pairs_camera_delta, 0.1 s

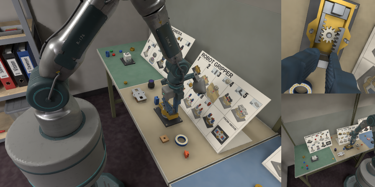R 164 77 900, 7 76 65, 92 -30 25, 15. Base. Camera 706, 0 -77 -63

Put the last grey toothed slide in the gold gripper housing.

position x=+0 y=+2 z=+1 rotation rx=+0.0 ry=+0.1 rz=+0.0 grip=-6
